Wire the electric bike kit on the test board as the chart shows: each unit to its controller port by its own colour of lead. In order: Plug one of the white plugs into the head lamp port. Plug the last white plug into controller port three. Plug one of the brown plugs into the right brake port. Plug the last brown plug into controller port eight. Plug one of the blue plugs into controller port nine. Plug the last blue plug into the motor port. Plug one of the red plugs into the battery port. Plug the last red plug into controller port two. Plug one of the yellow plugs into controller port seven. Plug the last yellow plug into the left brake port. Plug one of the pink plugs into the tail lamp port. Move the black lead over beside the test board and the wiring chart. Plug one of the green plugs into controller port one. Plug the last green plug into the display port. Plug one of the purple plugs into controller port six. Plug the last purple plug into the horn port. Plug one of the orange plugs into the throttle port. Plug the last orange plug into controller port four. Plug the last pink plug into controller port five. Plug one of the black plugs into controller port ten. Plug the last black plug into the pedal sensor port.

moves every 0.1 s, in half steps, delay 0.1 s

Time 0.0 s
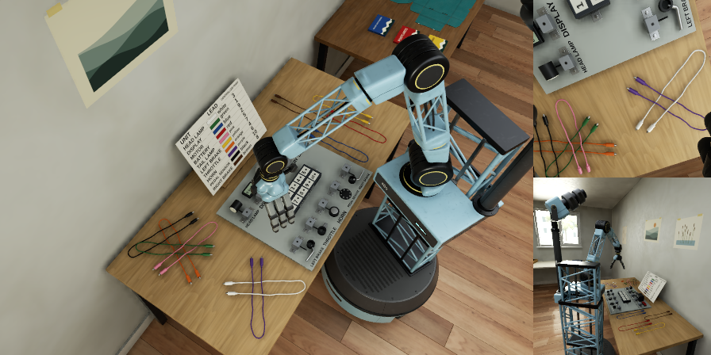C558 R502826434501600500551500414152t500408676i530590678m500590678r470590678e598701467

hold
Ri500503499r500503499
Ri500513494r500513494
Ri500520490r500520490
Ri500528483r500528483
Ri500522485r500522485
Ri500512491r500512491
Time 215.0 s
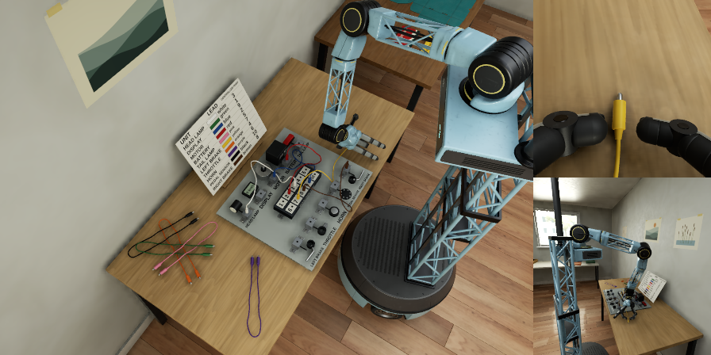C558 R607907560557571541569487429023t500476658i530624657m500522660r470624657e582750572

R500510500
hold
hold
Rt500502501m500497500
Rt500504501m500495500
R502504496
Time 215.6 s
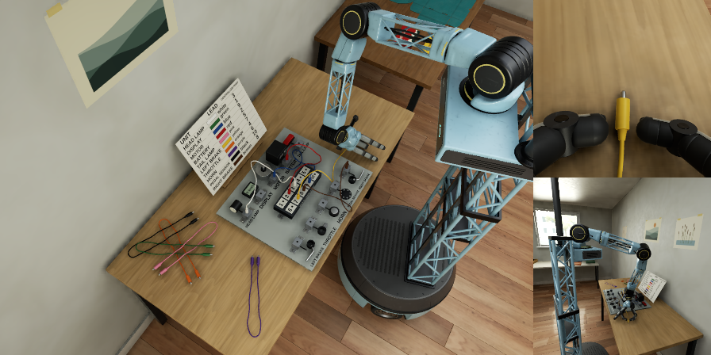C558 R607909560556572542569488429022t500477657i530624657m500522660r470624657e582752572

R502504496m500495500
Rt500503500m500495500
Rm500495500
Rt500503500m500495500
Rt500503501m500495500
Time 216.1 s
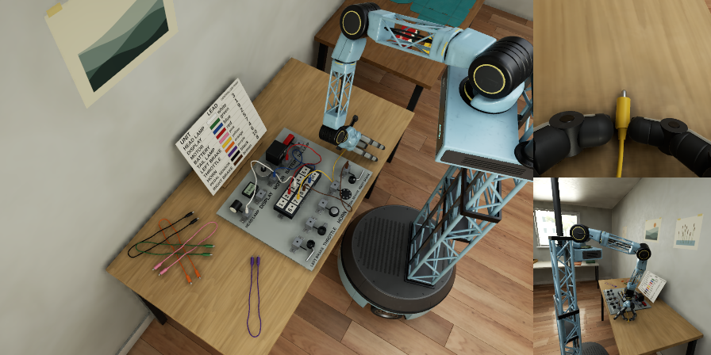C558 R607909560556572542569488429010t500481657i530624657m500514660r470624657e582752571

Rt500503501m500501500
Rt500499501m500499500
Rt500504498i500497503m500490495r500498501
Rt500506496i500494505m500486492r500495504
R501494498t500507496i500493506m500486492r500494505
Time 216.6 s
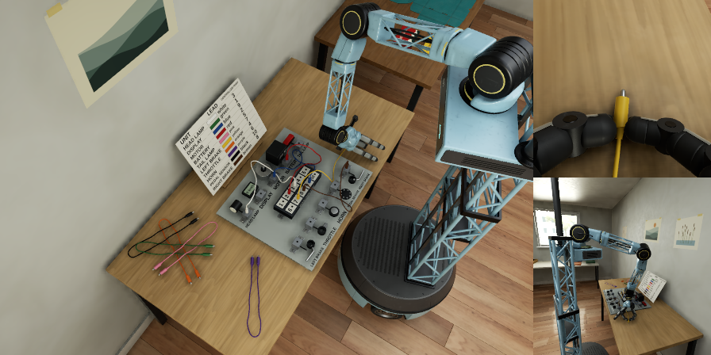C558 R607909560556572542569487429006t500483657i530624657m500512660r470624658e582752571

R501478498t500509496i500492506m500485492r500492506
R500454500t500509495i500492506m500484491r500492506e502462514
R500434500i500492506m500485491r500492506e501442519
R502432501t500508495i500492505m500486492r500492505e501440516
R500444500t500510494i500492505m500484490r500492505e501450512
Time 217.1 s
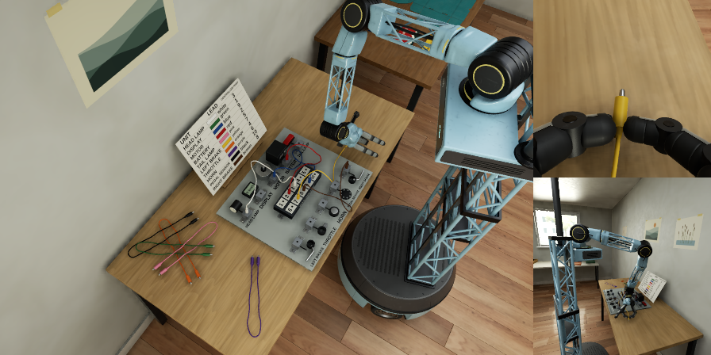C558 R607900560556572542569487429005t500483658i530613666m500511660r470614665e582744574

R501464498t500511494i500492505m500482489r500492505
R500484500t500512493i500492505m500481488r500492505
Rt500510495i500492504m500484491r500492505
Rt500508496i500494503m500487493r500492504
Ri500495502
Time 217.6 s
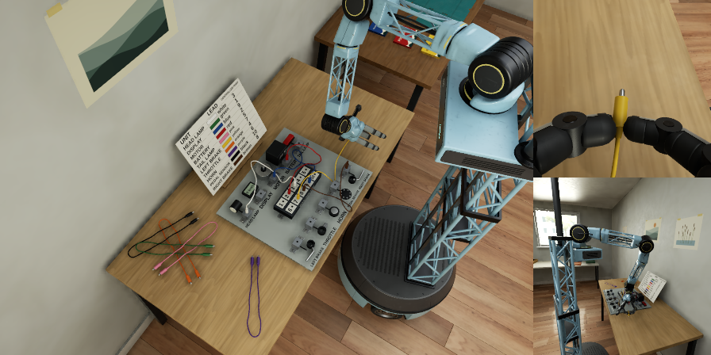C558 R607892560556572542569487429005t500483658i530600674m500511661r470602673e582736576

R497490494499502502500i500496502m500487492
R491472486495506504500r500497501
R485448476493510510500e517442523
R480424465490516515500t500509495m500486491
R476406456487520520500
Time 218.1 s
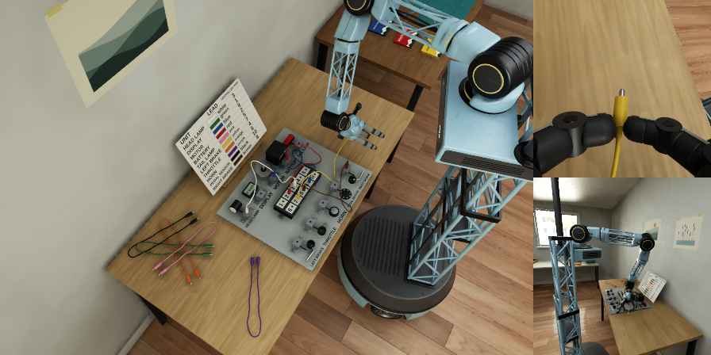C558 R605886557555575538567488427005t500483658i530595676m500511661r470595676e584730578

R472394449484520521500t500510494m500483490e554390539
R470388446483522523500t500512493m500481488e565390539
R471386447485522524500t500513492m500479486e567392531
R468392440485524524500t500515491m500477484e563396522
R462402430486524527500t500516490m500475482e558410514
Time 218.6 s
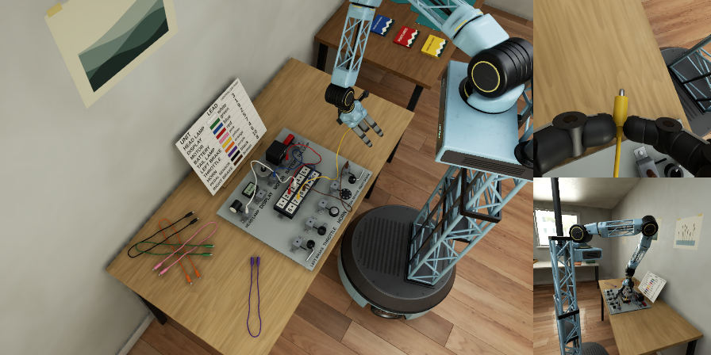C558 R597858543543589519555491417005t500483658i530594677m500511661r470594676e597700586

R454424420488524528500e541438508
R446456404488522528500e514476503
R441482392488522528500e490510497
R437496388488522528500e476530494
R437500388490520528500e470546493
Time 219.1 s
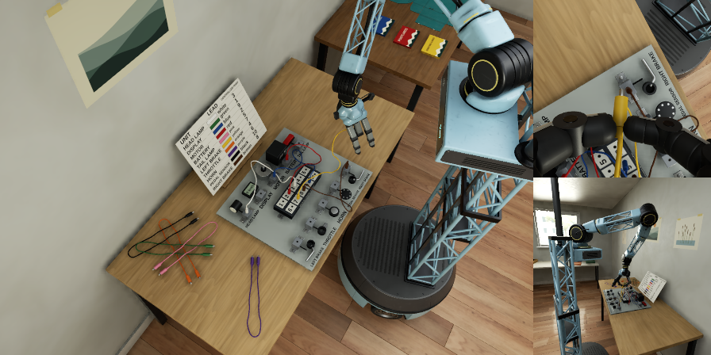C558 R583842520521598503538495408005t500483658i530594677m500511661r470594676e603688587

R438500386491520529500e463558489
R438500386493520530500e457570487
R439500384496520529500e450582483
R441500384496520529500e446596474
R441502384497520532500e437600460
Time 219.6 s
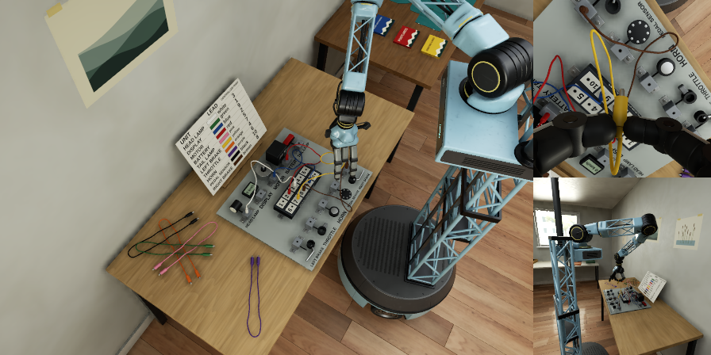C558 R566842490496600496521497402005t500483658i530594677m500511661r470594676e592703583

R441504384497520532500e428602444
R440506381499520531500e422606425
R442522386501520532500e422614412
R447546393502520535500e428626399
R456574407503520533500e441634392
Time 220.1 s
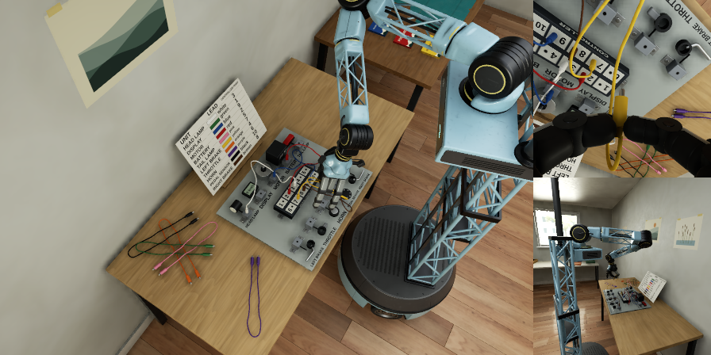C558 R549844461469595499503500400005t500483658i530594677m500511661r470594676e572730566

R464596422506518532500e458640390
R472600438505516530500
R479586449505514525500
R482574457504512522500
R481572459505510521500e478552405
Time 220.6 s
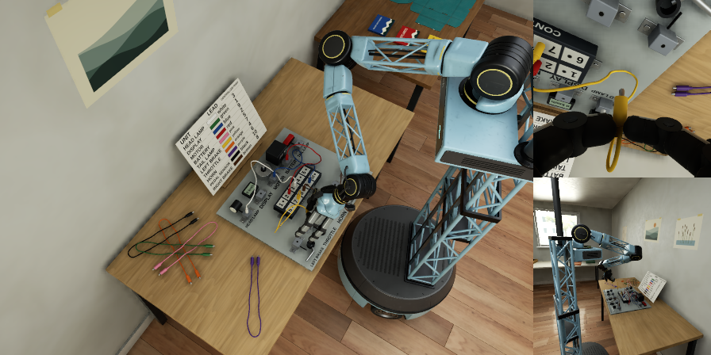C558 R539865442447584510486503401005t500483658i530594677m500511661r470594676e561761540

R483572459506510519500e472536398
R481570459506510519500e471524388
R485562463505510516500e472514389
R486550470505508512500e476504399
R492534480503504508500e486502432
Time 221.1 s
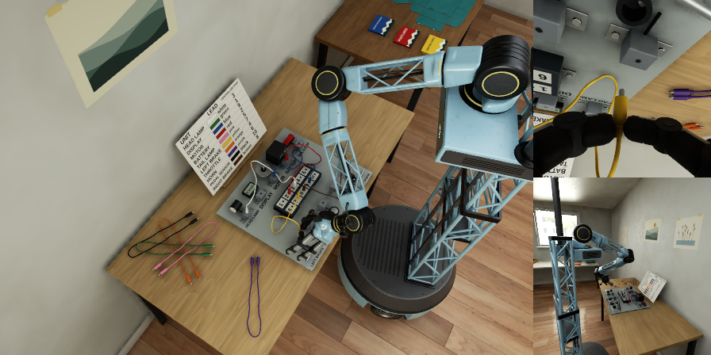C558 R533883431435573520475505403005t500483658i530594677m500511661r470594676e554771512

hold
hold
Rt500513492i500499500m500479486r500499501
Rt500509494i500496501m500485490r500496502
Rt500508495i500497501m500487492r500497501
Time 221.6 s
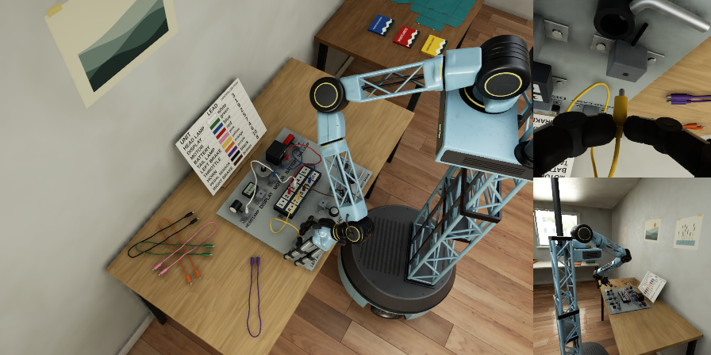C558 R532888429433570522473505404005t500483658i530594677m500511661r470594676e553771504

R498500499i500500501r500499500
R498500499i500502499r500502499
hold
hold
hold
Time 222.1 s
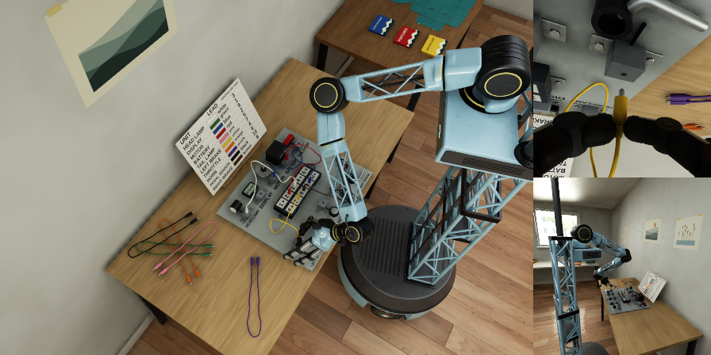C558 R532888429433571522473505404005t500483658i530593677m500511661r470593677e552771503

R502508501500500504500e498502486
R503518499500500509500e497502471
R504520497498500508500t500509495i500501500m500486491r500501499e495500466
R503516499500500504500e494494472
R501512503t500508495m500487492e493492474
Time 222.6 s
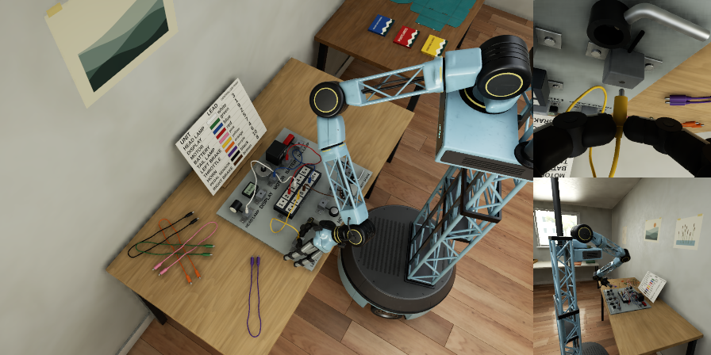C558 R532891428430568522473503404005t500483658i530594676m500511661r470593677e552771499

R499512502r500501500e492488476
R501512498e493490474
R501516498500500500500t500509495m500486492e495492475
R502522501t500510494m500484490e496496473
R502522501t500512493m500481488e497496476
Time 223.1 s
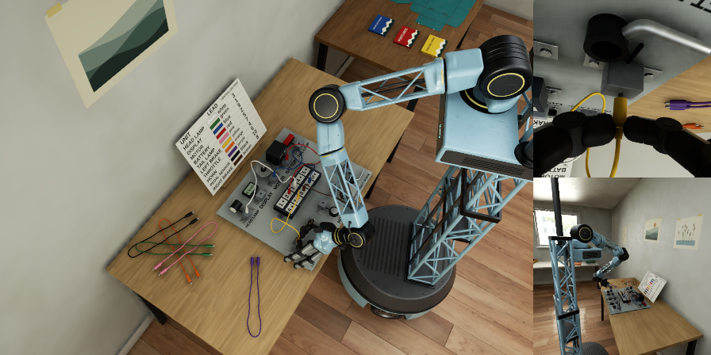C558 R532894429429566522473503404005t500483658i530594676m500511661r470595676e550769492

R500516500t500513492m500479487e498500486
R500510500t500515491m500477485e500502496
Rt500516490m500475483e500502500
hold
hold
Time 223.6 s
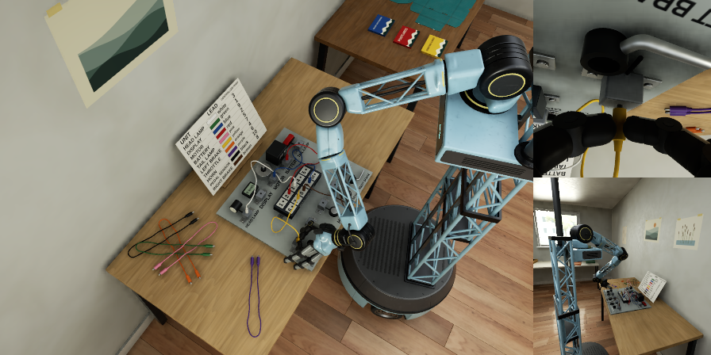C558 R532896428429567522473503404005t500483658i530594676m500511661r470595676e549768488

hold
R499502502499500497500t500513492m500481488e497492496
R499500502497500494500t500504498m500493497e490474493
R495494504493500483500t500499500m500500501e481448506
R493486505489500469500m500501500
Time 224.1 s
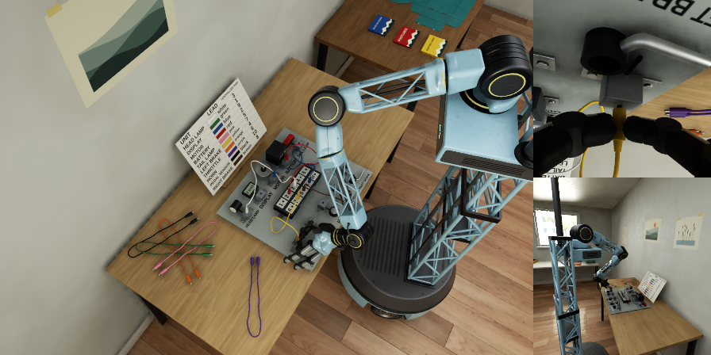C558 R532896428431569521473502404005t500483659i530594676m500511661r470595676e548766487

R487478507485502463500t500499500
R487476507485502463500t500498500m500502499
R491484504491500475500t500496500m500504500
Rt500493500i500510495m500509500r500510495
Rt500495500i500517491m500508500r500519489
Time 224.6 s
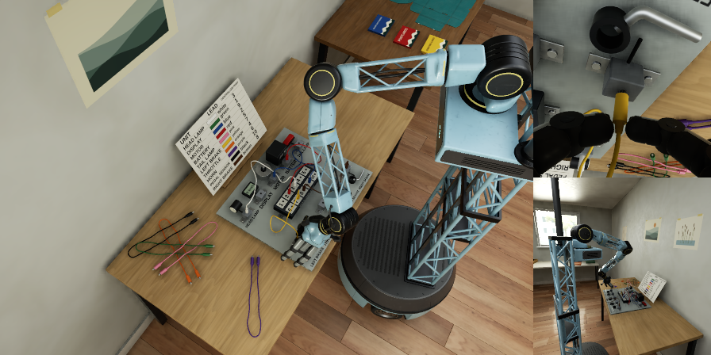C558 R530892430451586514473500404011t500480658i530595676m500514661r470595676e545751499

Rt500498499i500517490m500505499r500520488
Rt500501499i500516489r500518487
Rt500501500i500514489r500511492
R502500501t500501500i500511492r500508494
Ri500507495r500505496
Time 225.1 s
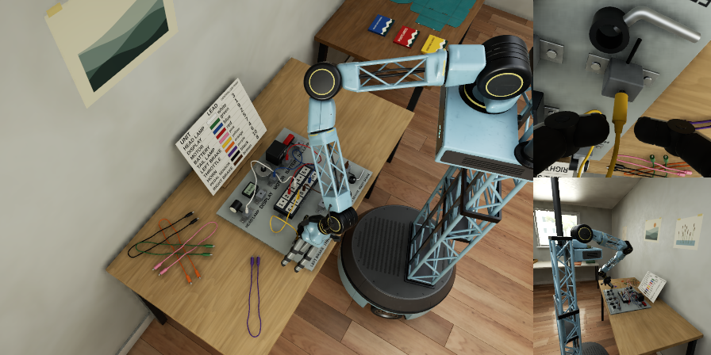C558 R530892430452587514473500404020t500477658i530619661m500520660r470620660e545750500

hold
Ri500501499
Rr500501499
hold
R499498502t500503500m500497500
R498498504t500505500m500495500
R497500505
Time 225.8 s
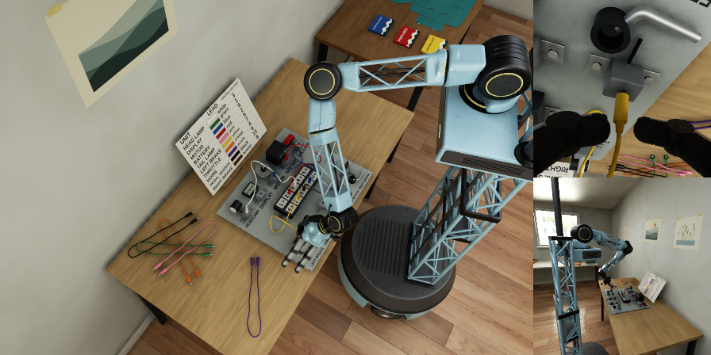C558 R530892430452587514473500404017t500479658i530623659m500519660r470624657e545750500

Rt500504500m500495500
Rt500503500m500495500
Rt500503500m500495500
Rt500504500m500495500
Rt500501500m500501500
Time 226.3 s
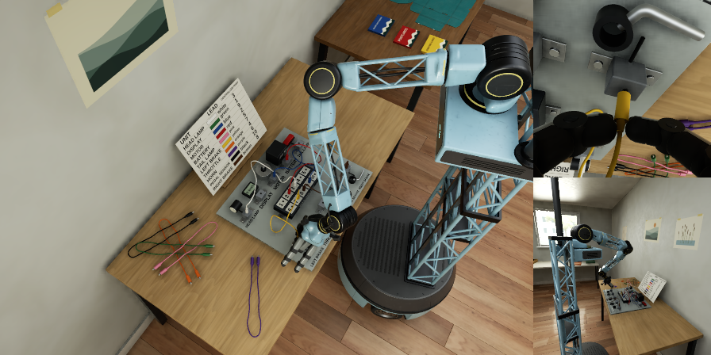C558 R530892430452587514473500404006t500483658i530623659m500513660r470624657e545750500

Rt500505497i500500499m500490495r500497503
Rt500511493i500497503m500481488r500494505
R500502500t500515490i500493505m500474483r500493506
R501506498i500492506r500492506
R501510498i500492506r500492506
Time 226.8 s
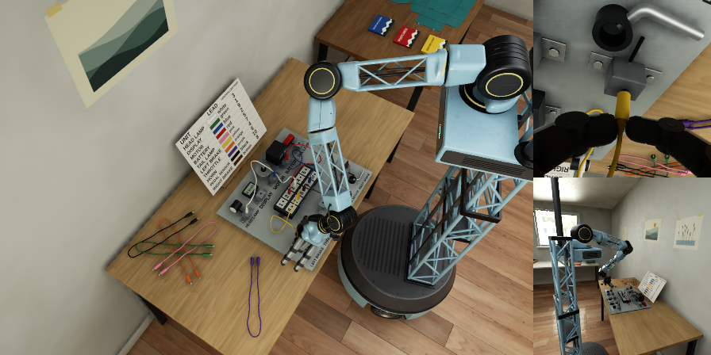C558 R530892430452586514473500404005t500485658i530617664m500513661r470619662e545750500

R501514498i500492505r500492506
R503516499t500515490i500492505r500492505
R504520500i500493505r500492505
R504518500i500492505r500492505
R504512500i500495503r500492505
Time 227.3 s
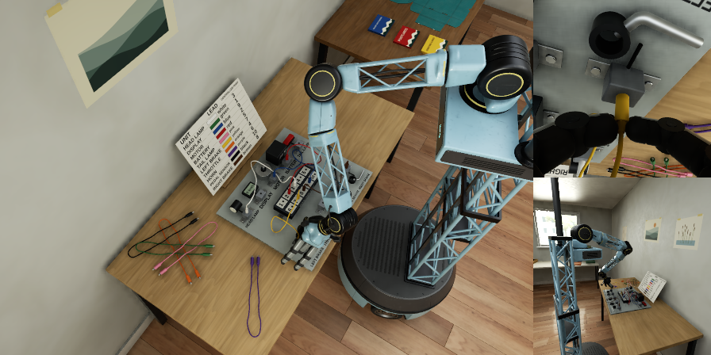C558 R530894430452586514473500404005t500485658i530606671m500513660r470607670e545752499

Ri500501499r500492504
R504512500i500500499r500494503
Ri500499500r500495502
Ri500496502r500496502
Ri500495502
Rt500508496i500498501m500486493r500499500
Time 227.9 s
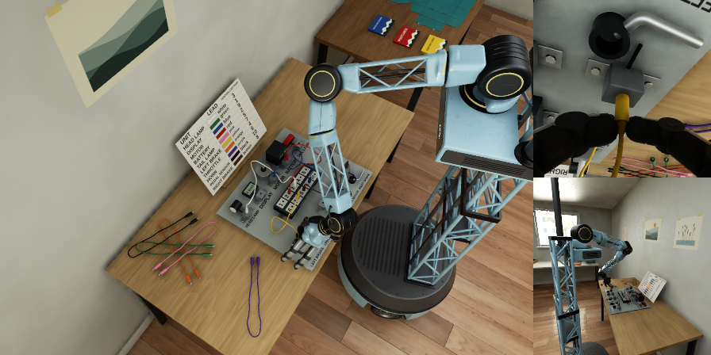C558 R530894430452586514473500404005t500485658i530600674m500513660r470596676e545752499

Rt500500501i500502499m500499500r500502499
Rt500499500m500501500
Rt500499500
Rt500498500m500501500
hold
Rt500495500i500502499m500504500r500502499
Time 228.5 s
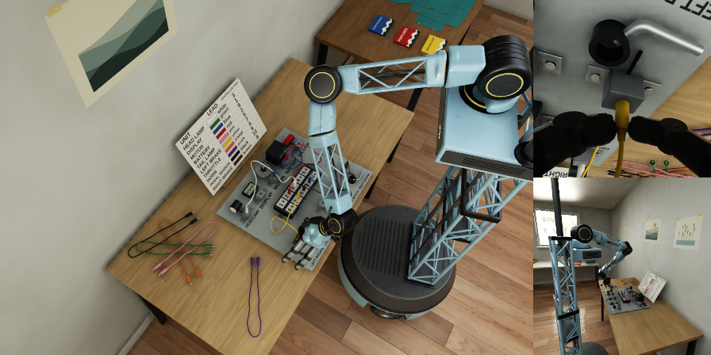C558 R531895430452587514473500404009t500483658i530601674m500515660r470597675e545753499

Rt500491501i500513492m500509500r500515492
Rt500492500i500516490r500519489
Rt500496500i500515489m500504500r500518488
Ri500512491r500513490
Rt500501500i500508493r500510492
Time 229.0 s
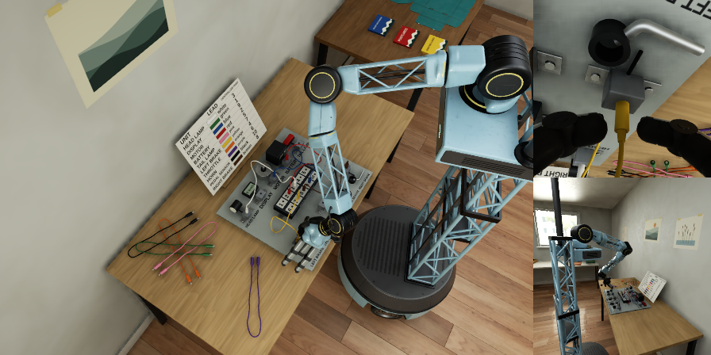C558 R531896430452587514473500404025t500475658i530616665m500523660r470614666e545753499

R503492499
R510478498i500503498
R516454495502500496500r500501499
R522432493505500494500e489452503
R517418493512500486500e491450509
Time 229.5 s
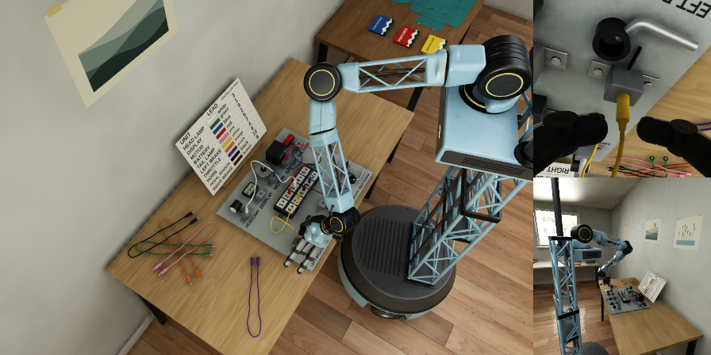C558 R533891429452587514473500404024t500476658i530624657m500523660r470624658e544749499

R506410497522502475500e488438496
R500408496528504467500e485424472
R497408492530506464500e486424457
R497408492531510462500e490434454
R497406494534512461500e494452452
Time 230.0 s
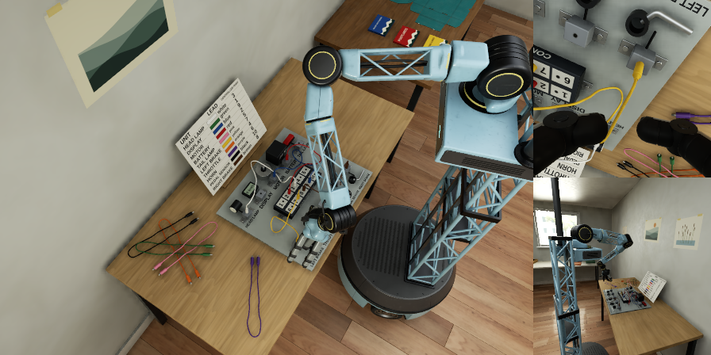C558 R535867429472591531474524406024t500476658i530624657m500523660r470624657e541731496

R496406495534512461500e496468451
R497416494532514465500e498480452
R498436495526512473500
R500458496516508482500
hold
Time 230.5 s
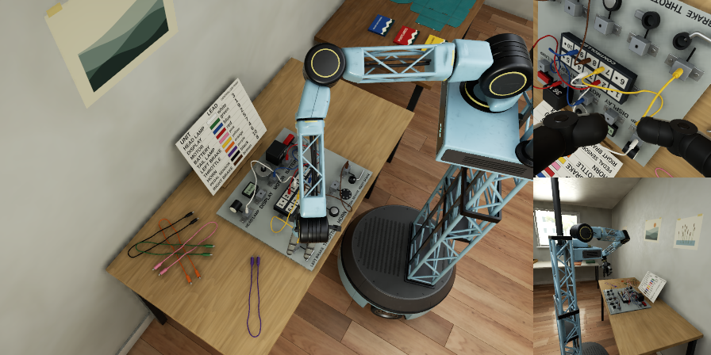C558 R535845428504583555478555419024t500476658i530624657m500523660r470624657e540722485

R500494500504502497500
hold
R500500500
hold
hold
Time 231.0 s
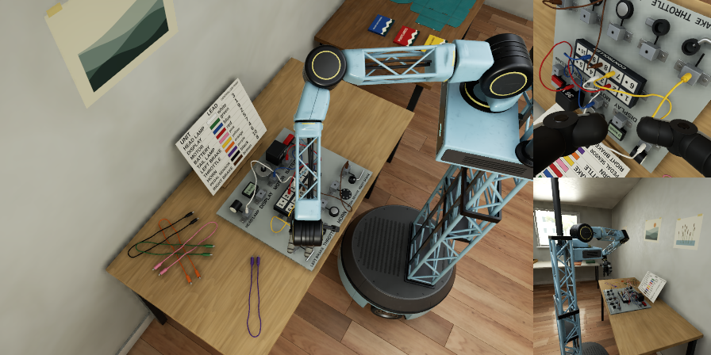C558 R535842428509581558479559422024t500476658i530624657m500523660r470624657e540722483

Re499502502
R500498500
Re499508506
Re500510509
Re499512506
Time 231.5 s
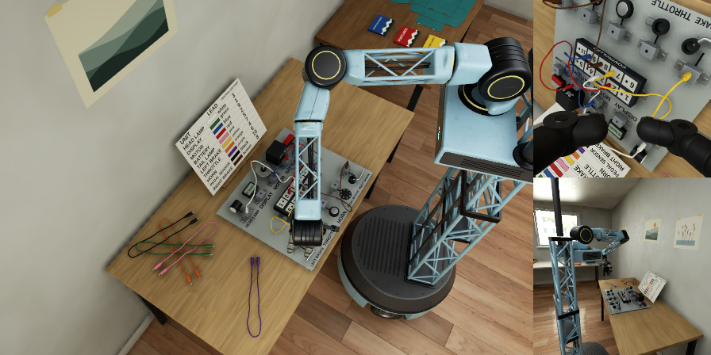C558 R535842428509581558479559422024t500476658i530624657m500523660r470624657e540722483

Re502502501
Re501506503
Re503512508
Re502516510
Re502516510
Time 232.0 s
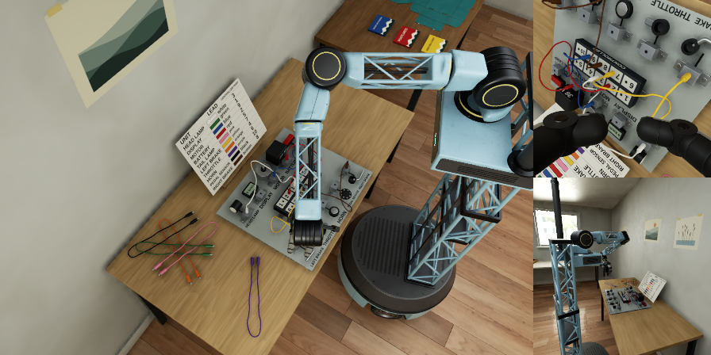C558 R535842428508581558479558422024t500476658i530624657m500523660r470624657e540725485

Re503514508
Re503514506
Re503518506
Re503518508
Re503514504
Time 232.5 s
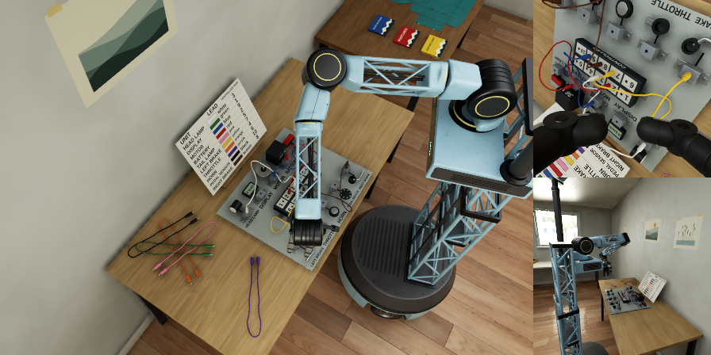C558 R535842428508581558478558422024t500476658i530624657m500523660r470624657e541729488

R500500500e503510504
Re502510501
R501502503
Re500506500
hold
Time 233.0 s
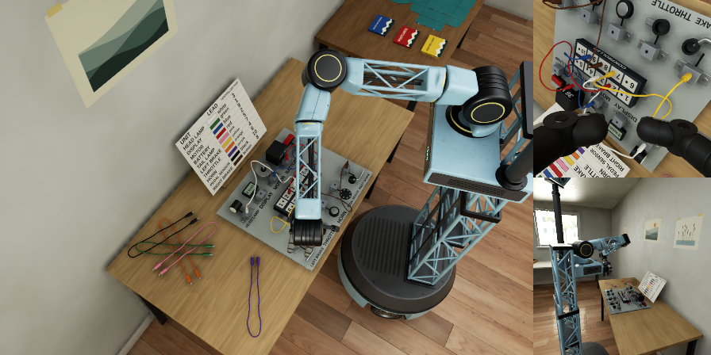C558 R535842428509581558479559422024t500476658i530624657m500523660r470624657e541732489

hold
hold
hold
B500500502
B500500507
B500500515
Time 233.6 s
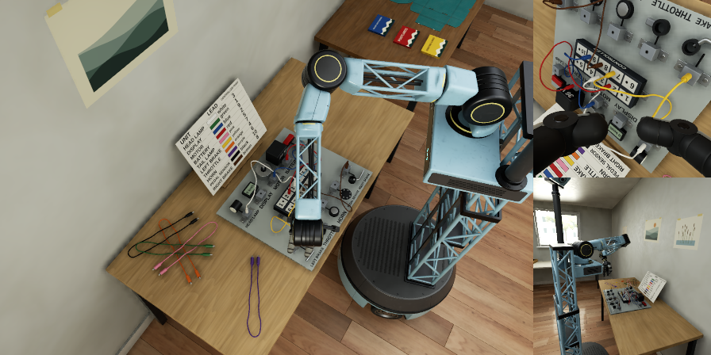C558 R535842427508581558479559422024t500476658i530624657m500523660r470624657e541732489

R501500498 B500500523
R502500496 B500500531
B500500539
B500500546
B500500553
